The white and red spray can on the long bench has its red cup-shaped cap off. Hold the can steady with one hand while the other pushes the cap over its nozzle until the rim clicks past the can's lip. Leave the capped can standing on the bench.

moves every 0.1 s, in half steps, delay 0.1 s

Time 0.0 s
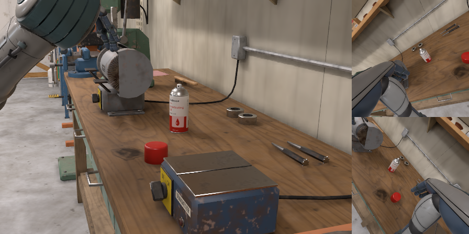C516 R451525484501600500579499561093t515490622i521603619m504605623r487605619l472601598e463503390 L416520547501600500420501439093t515510622i521397619m504395623r487394619l472398598e323509564

hold
R505508503502504500500 L503504503499498498500
R515520508502508500500 L511512505496496493500
R531540516506516501500 L524524512491494486500
R546560525509524504500 L536534521487490478500
R554574531511530505500 L544542525484486474500
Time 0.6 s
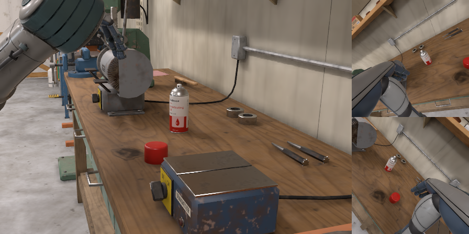C516 R456532486500600504585498553093t515490622i521603619m504605623r487605619l472601598e464504390 L420524549509600496423504436093t515510622i521397619m504395623r487394619l472398598e322511565

R560580532512534503500 L546546525482484471500
R563582531512534503500 L546548525482486471500
R562584533512534503500 L546550525482486471500
R560584532512534503500 L548550523482484471500
R562584533514534503500e526526537 L549550526483484469500
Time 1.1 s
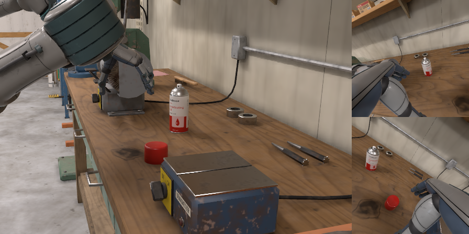C516 R472554496498599515597498524093t515490622i521603619m504605623r487605619l472602598e470510396 L434536556536592482435511425093t515510622i521397619m504395623r487394619l472398598e320522569

R561578531514534501500e524526536 L547550525483484469500
R553574529512530501500e522526540 L546550523483484469500
R542558522508524502500 L546550523483484469500
R527536515506516501500 L547548525483484469500
R515518508504508499500 L547550525481484469500
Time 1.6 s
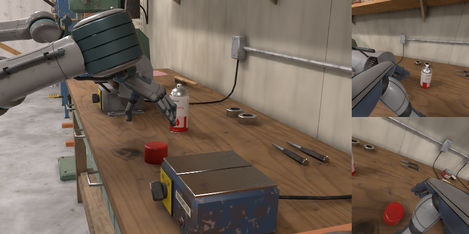C516 R486573503500597525600500498093t515490622i521603619m504605623r487605619l472602598e476516406 L449549562562574475450513414093t515510622i521397619m504395623r487394619l472398598e321529571

L548550523481484469500
R502502500500502500500 L548550522482484471500
L550552522482484471500
R500500500500500500500 L550554524483484469500
L550554524483484469500
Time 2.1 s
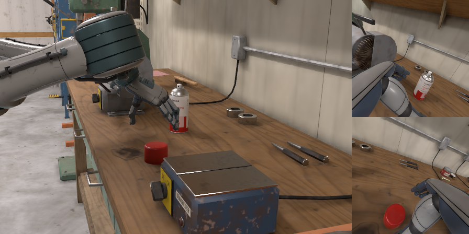C516 R487575504501597526600500495093t515490622i521603619m504605623r487605619l472602598e477517407 L463562568583549474466509406093t515510622i521397619m504395623r487394619l472398598e329533574

L548550522482484471500
Re500500502 L547548519484484472500e557544509
Re500500502 L539538517487486476500e548542505
L528526513491490484500
L515514506494496490500
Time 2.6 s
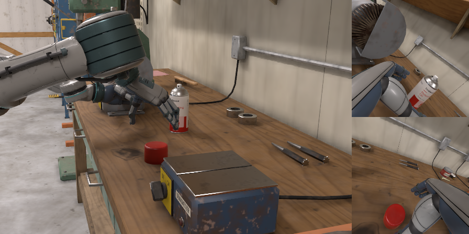C516 R487575504501597526600500495093t515490622i521603619m504605623r487605619l472602598e477517407 L476574574595523481480501402093t515510622i521397619m504395623r487394619l472398598e345544577

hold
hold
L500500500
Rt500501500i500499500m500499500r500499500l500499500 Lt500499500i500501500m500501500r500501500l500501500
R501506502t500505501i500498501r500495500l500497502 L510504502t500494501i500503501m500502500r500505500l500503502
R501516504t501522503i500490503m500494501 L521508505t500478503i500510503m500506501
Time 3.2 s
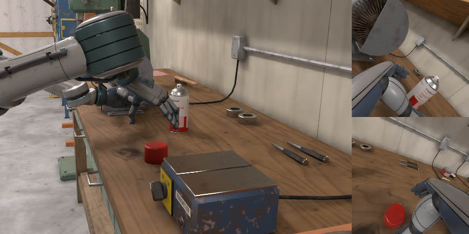C516 R487575504501597526600500495093t515490622i521603619m504605623r487605619l472601599e477517407 L477575574596521480480500402093t515510622i521397619m504395623r487395619l472399598e345544577

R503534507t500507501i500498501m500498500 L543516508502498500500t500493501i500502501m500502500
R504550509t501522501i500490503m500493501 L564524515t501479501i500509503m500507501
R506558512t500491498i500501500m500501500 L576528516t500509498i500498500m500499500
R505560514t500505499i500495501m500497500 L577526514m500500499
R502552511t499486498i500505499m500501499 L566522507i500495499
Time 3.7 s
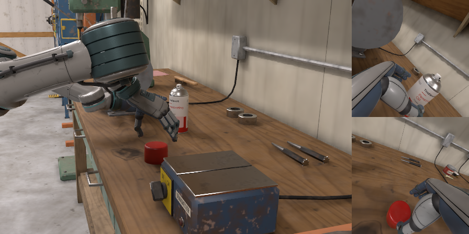C516 R488585506501597526600500495073t516509624i521594622m504599624r488600619l472598600e479520411 L490579577596521481481500402073t516491624i521405622m504401624r488399619l472401600e359547576

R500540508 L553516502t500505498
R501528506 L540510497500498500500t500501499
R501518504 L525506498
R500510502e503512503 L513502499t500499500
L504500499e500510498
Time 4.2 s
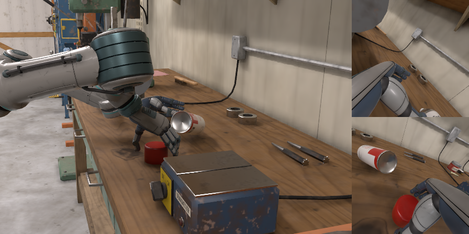C516 R488595509501597526600500495089t515495622i521599621m504600623r488600619l472598600e480523415 L504583578596521482481500402091t515506621i521401620m504400622r488399619l472402600e372549572

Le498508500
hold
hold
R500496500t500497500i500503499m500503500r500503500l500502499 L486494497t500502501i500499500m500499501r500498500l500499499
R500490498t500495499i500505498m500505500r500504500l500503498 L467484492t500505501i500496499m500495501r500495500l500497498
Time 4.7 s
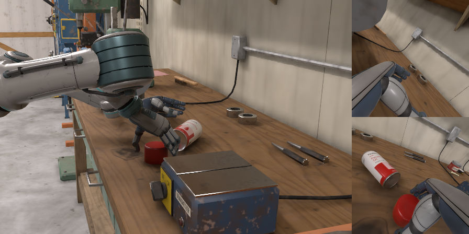C516 R488595509501597526600500495089t515495622i521599621m504600623r488600619l472598600e481525415 L504583578596521482481500402090t515505621i521401620m504400622r488399619l472402600e373550572

R499472496t501496500 L443470489
R499454496i500502499r500502500 L424460484t500503500m500497500
R504438507496504499500r500502500 L412454482
R512434521492508500500r500501500 L408450481
R523442544490512500500 L409446483501500504500
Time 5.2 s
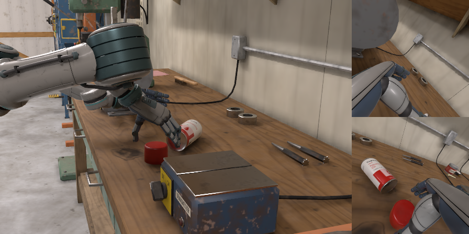C516 R489586509502597525600500494093t515490622i521603619m504605623r487605619l472601598e479520414 L487575574596521482482500402093t515510622i521397619m504395623r487394619l472399598e357544576

R534454565486518499500 L413438484502500509500
R539464579482520500500 L417432487501502513500e404474490
R540474583482522500500 L422428490502502517500e409482485
R544486586482522498500 L422422490504502519500
R544498584484520498500 L425424489504502519500
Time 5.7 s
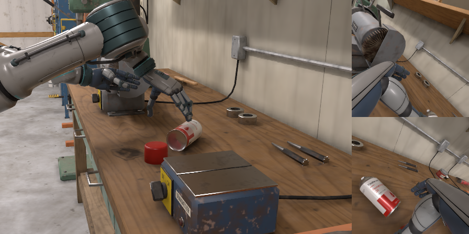C516 R498575526504599510597498478093t515490622i521603619m504605623r487605619l472601598e474512440 L463558570594530483482500402093t515510622i521397619m504395623r487394619l472399598e332537575

R540510575486518499500 L433434488502502517500
R536512564488516497500 L446446492503500513500
R531512550493512496500 L461460493502500511500
R524510538495508497500 L475474494501502506500
R515506522497506497500 L488486497501502502500
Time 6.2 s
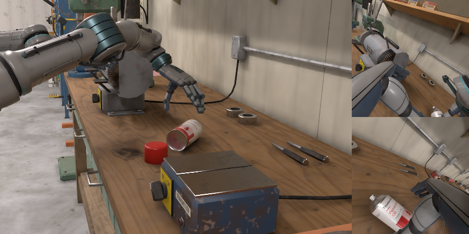C516 R508577544504600496593494462093t515490622i521603619m504605623r487605619l472601598e460521471 L446542568588544484482500402093t515510622i521397619m504395623r487394619l472399598e316535570

R506502508499502498500 L496494499
L500498500
hold
R502500499
hold
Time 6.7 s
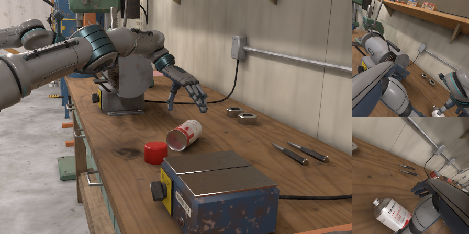C516 R509577547505600494592493460093t515490622i521603619m504605623r487605619l472601598e455526477 L445541567588545484482500402093t515510622i521397619m504395623r487394619l472399598e315536569

R500504500t500502500r500496500l500498501
R502514499t500511502i500495502m500497501
R502530499t500503500i500497501m500496500l500498501
R503550497t500513502i500494502m500495501
R503564497t500497499i499500500m500498500
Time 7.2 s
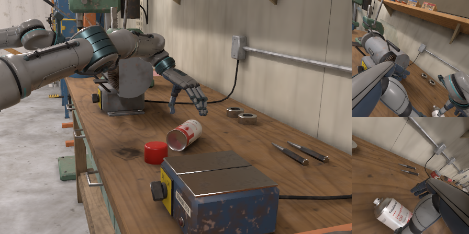C516 R510582547505600494592493460089t515496623i521600620m504602623r487601620l472599600e456528476 L445541567588545484482500402093t515510622i521397619m504395623r487394619l472399598e315536569

R503562497t500509500i500497501m500498500
R502552499t500495499i500502500m500501500
R502534499t500507500i500496501m500498500
R500520500t500493499i500502500m500501500
hold
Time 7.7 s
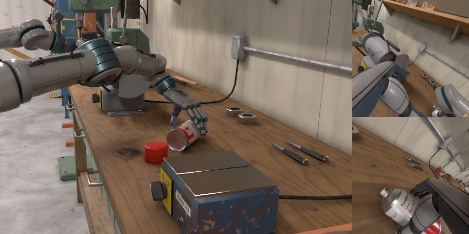C516 R510595546505600494592493461085t515500623i521598621m504600623r487601620l472599600e457533476 L445541567588545484482500402093t515510622i521397619m504395623r487394619l472399598e315536569

R500502500
hold
hold
Rt500506500i500493502m500495500r500493500l500498501
Rt500511500i500489503m500490500r500488500l501494503
Ri500489502m500490499r500489500
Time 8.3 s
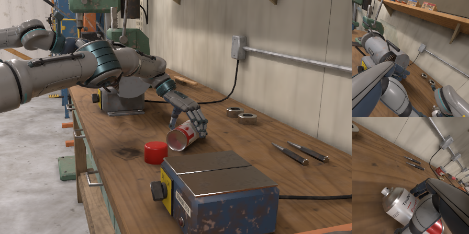C516 R510596546505600494592493460085t515497622i521596621m504598623r487598620l472598600e457534476 L445541567588545484482500402093t515510622i521397619m504395623r487394619l472399598e315536569

Rt500510499i500488501m500490499r500489500l500495502
Rt500509500i500486501m500489500r500489500l500493503
Rt500497500i500487500m500488500r500489500l500493503
Rt500494500i500499500m500488500r500493500
Rt500507500i500499500m500501500r500500499l500492502
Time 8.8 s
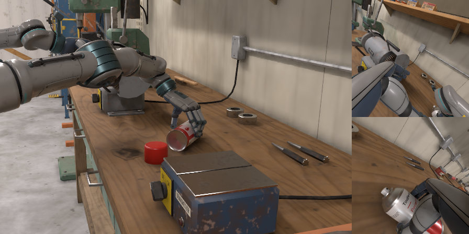C516 R510596546505600494592493460063t515503622i521581623m504582623r487581620l472588605e457534476 L445541567588545484482500402093t515510622i521397619m504395623r487394619l472399598e315536569

Rt501528497i500495500m500501499r500499500
Rt502543492i499483499m500498499r500498500
R500498500t502540491i499479498m500491498
R500490500502500499500t502539489i499473496m500485497l500497501
R500480500507500497500l500496501
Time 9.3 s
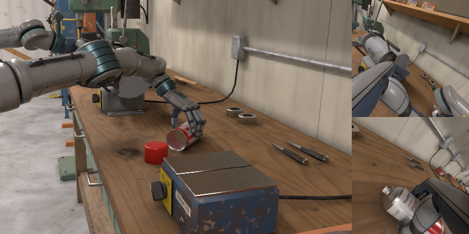C516 R510596546505600494592493460060t516510623i521584623m504584623r487584620l472581606e457534476 L445541567588545484482500402093t515510622i521397619m504395623r487394619l472399598e315536569

R499464504516500493500
R496452509523500489500t501539489r501494499
R493452513530502486500e530470460
R492458517534500487500t499539489m501486498l501497500
R492462517534500485500
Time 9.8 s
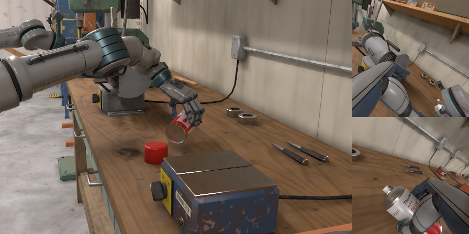C516 R509586549515598515591493459059t517509623i520583623m503583623r487582619l472578607e463526469 L445541567588545484481500402093t515510622i521397619m504395623r487394619l472399598e315536569

R494466517532500485500t499540488l501500500
R492474519534500485500
R491480521534500485500
R493488521532502485500i500474497l500498500
R493494521534502485500
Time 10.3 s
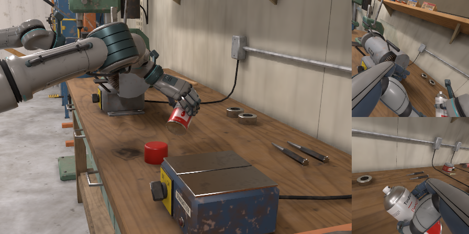C516 R508578556528585545590494456059t516509623i520583623m504583623r488583619l472579607e469523460 L445541567588545484481500402093t515510622i521397619m504395623r487394619l472399598e315536569

R493494521534500485500
R493494521534500485500t500540488l500500501
R493498521535500483500
R494500519535500483500
R494504517532500485500l500497500e505530505
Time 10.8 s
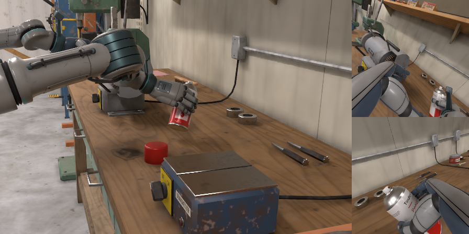C516 R506576563539560569589495454059t515509623i521583623m504583623r488583619l472579607e471526458 L445541567588545484482500402093t515510622i521397619m504395623r487394619l472399598e315536569

R494506517534500485500e502530509
R496506518534502485500e497530514
R496506518535500483500l500499500e494530517
R494508517535500483500
R494506517534500485500
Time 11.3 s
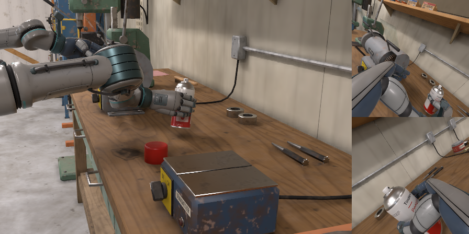C516 R505577569546529584588498453059t515509623i521583623m504583623r488583619l472579607e471534461 L445541567588545484482500402093t515510622i521397619m504395623r487394619l472399598e315536569

R496506518532500487500
R499504514526502487500
R498502508516502491500
R497500503509500496500
hold
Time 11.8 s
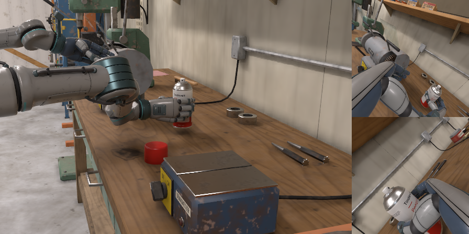C516 R505578573548504588588500452059t515509623i521583623m504583623r488583619l472579607e467541467 L445541568588545484482500402093t515510622i521397619m504395623r487394619l472399598e315536569

hold
hold
R498500500
R496504499498500500500
R494510499498500501500
R494516499495500503500
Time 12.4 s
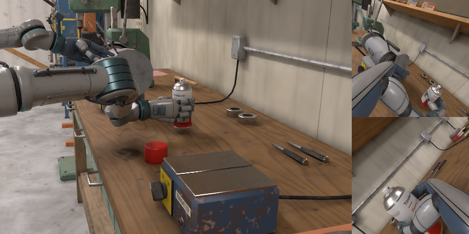C516 R504578572548504588588500452059t515509623i521583623m504583623r488583619l472579607e467542467 L445541567588545484482500402093t515510622i521397619m504395623r487394619l472399598e315536569

R493518496r500494500l499499501
R495518497498500501500
R496514499
R498508500r500494500l499497500
R500504500
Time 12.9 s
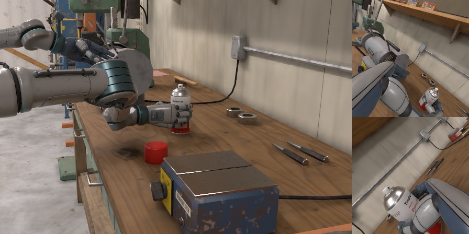C516 R503583572548507588588500452059t514509623i521583623m504584623r487583619l471579607e466543468 L445541567588545484482500402093t515510622i521397619m504395623r487394619l472399598e315536569

hold
Rl500499500
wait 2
R500502498t500521496i500487499m501493499r500497500l500499500
Rt499500500i499500500m499500500r500499500
Rt500498500i500502500m500502500r500502500l500502500
Rt499496500i500504500m500504500r500504500l501501500
Rt500491499i500510499m500510500r500511500l500513496
R500500500t500479497i501519496m500520500r500521500l500521492
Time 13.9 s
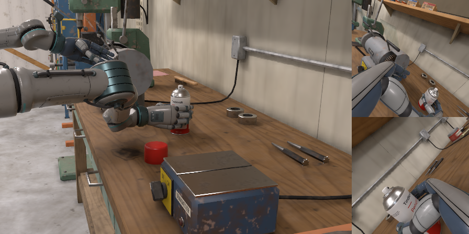C516 R503584572548507588588500452066t515505623i521587623m504587623r487586620l472581607e466544468 L445541567588545484482500402093t515510622i521397619m504395623r487394619l472399598e315536569

Rt500484498i501516496r500517500
Rt500492499i500509497l500511495
Rr500503499l500504498
hold
hold
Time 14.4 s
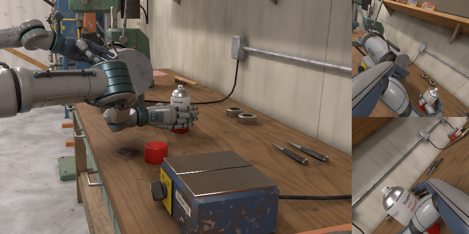C516 R503583572548507588588500452093t515489622i521603619m504605623r487606619l472602598e466544468 L445541567588545484482500402093t515510622i521397619m504395623r487394619l472399598e315536569

hold
R497498495t500501500
R493494486
R484488470
R474480453
R469470439498500501500
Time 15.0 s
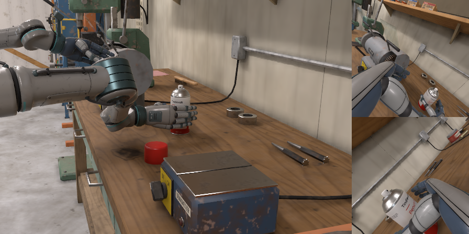C516 R501582569548507588588500452093t515490622i521603619m504605623r487606619l472602598e468541466 L445541567588545484481500402093t515510622i521397619m504395623r487394619l472399598e315536569

R467462431493500503500
R472460426486500507500e526444440 L506506501
R478462427477500511500 L516518504499502498500
R484462428472500514500 L533536510497506493500
R487464431469500517500 L552556516496508489500
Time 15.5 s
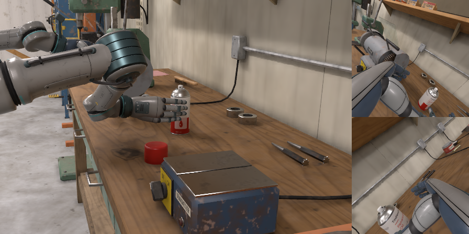C516 R492571548546521586588499453093t515490622i521603619m504605623r487606619l472602598e475522447 L447543568588543482480500402093t515510622i521397619m504395623r487394619l472399598e317536570

R487468431467500519500 L563572519495510485500
R487470431465498519500 L569580520495512485500
R487480431465498519500 L569582520495512485500
R487494431467498519500 L571582521496510483500
R487512431467498519500 L565576519495510485500
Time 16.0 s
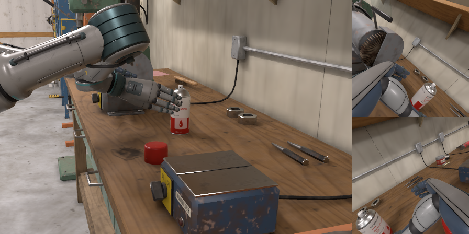C516 R489565530540551576589499454093t515490622i521603619m504605623r487606619l472602598e477513431 L464561572591532472471500404093t515510622i521397619m504395623r487394619l472399598e328538574

R489524434465498519500 L554564515494510488500
R489530434465500519500 L537544511496506491500
R487532431467500519500 L519522506
R488530438470498516500e500504463 L507508504500500498500
R491524451474498513500
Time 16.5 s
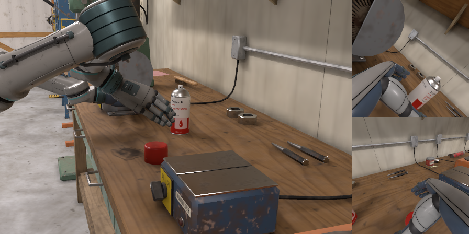C516 R485573509527580554589500455093t515490622i521603619m504605623r487606619l472602598e476512415 L476575576591522464464500407093t515510622i521397619m504395623r487394619l472399598e341546576

R495518468483500510500
R497508485491500504500
R499504496496500501500
L500500500
R500500500
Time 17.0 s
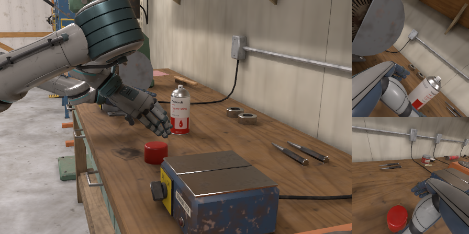C516 R484577502523587545590499456093t515490622i521603619m504605623r487606619l472602598e476512413 L477575576591522464464500407093t515510622i521397619m504395623r487394619l472399598e341546576

hold
hold
R501510502t500505501i500499501m500499500r501495500l500496502 L515504499t500495501i500502501m500501500r500505500l500503502
R505520505t500519502i500493502m500495500 L533512499t500480503i500509503m500506501
R512536511t500506501i500498501m500498500 L555520501t500495501i500502501m500501500e556524499
R515550516t501518501i500492502m500494500 L574526499t500480501i500510503m500506501e573530494
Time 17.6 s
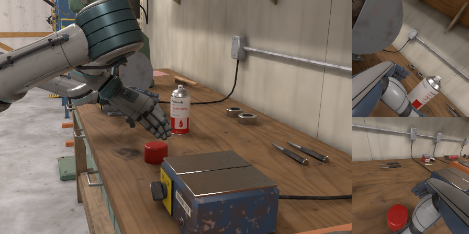C516 R485580503523587545590499456086t515500623i521600620m504603623r488601619l472598600e477513415 L481577576591521464464500407085t515500624i521402621m504398624r488399620l472401600e348548577

R514554518t500493499i501500500m500498500 L581530496t500507497i500498499m500501499e580526490
R512550517t500504500i500499500 L575526495500498498500t500496500i500505501m500502500e575516487
R509542514t500489498i500503499l500499501 L561520492t500512498i500495499m500500499e565514484
R507532512t500493499 L547512490
R504522509i500501500l501500500 L533508491
